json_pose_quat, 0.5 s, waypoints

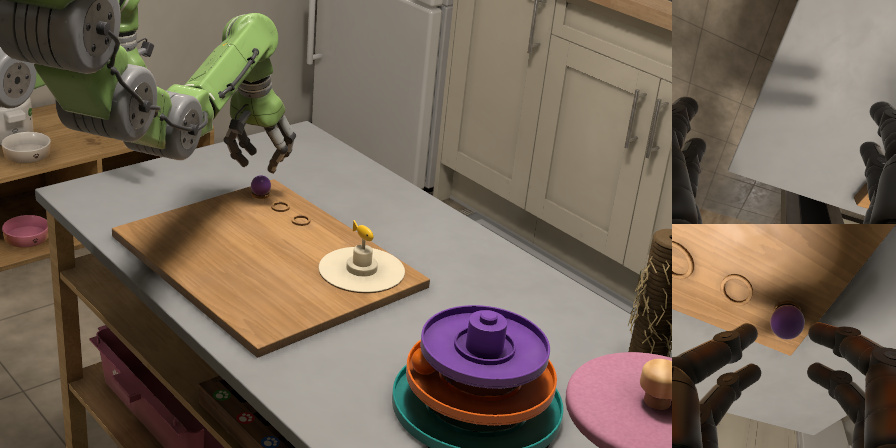R 652 14 99, 22 8 -97, -35 94 0, 38, tips 19 -27 147, 18 27 146, -18 27 146, -18 -28 147. L 556 286 109, 0 0 -100, 20 -98 0, 126, tips 18 74 147, 18 -74 147, -18 -74 147, -18 74 147. Base. Camera -675 -1271 982, 67 56 -48, 66 -75 5
{"right": {"position": [0.652, 0.014, 0.099], "rotation": [0.113, -0.174, 0.978, 0.019], "gripper": 0.038, "thumb": [0.019, -0.027, 0.147], "index": [0.018, 0.027, 0.146], "middle": [-0.018, 0.027, 0.146], "ring": [-0.018, -0.028, 0.147]}, "left": {"position": [0.556, 0.286, 0.109], "rotation": [0.000, 0.995, 0.099, -0.001], "gripper": 0.126, "thumb": [0.018, 0.074, 0.147], "index": [0.018, -0.074, 0.147], "middle": [-0.018, -0.074, 0.147], "ring": [-0.018, 0.074, 0.147]}, "base": [0.000, 0.000, 0.000]}

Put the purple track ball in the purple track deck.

{"right": {"position": [0.655, 0.022, 0.097], "rotation": [0.117, -0.180, 0.976, 0.021], "middle": [-0.018, 0.026, 0.146]}, "left": {"position": [0.555, 0.285, 0.110]}}
